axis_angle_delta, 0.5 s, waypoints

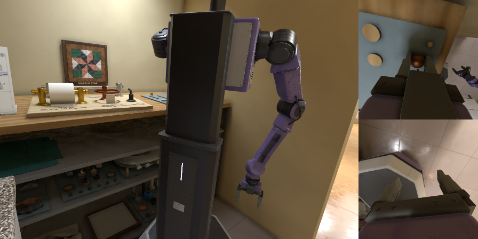R 199 -242 420, 0 0 -100, 0 -100 0, 94. L 624 139 877, 16 -7 -99, -42 -91 0, 37. Base. Camera -738 -235 1082, 88 40 -27, 43 -90 7

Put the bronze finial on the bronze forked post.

right position: 0.0 0.0 0.0
left position: 0.0 0.0 4.5; gripper: 0.0
base: 0.0 0.0 0.0
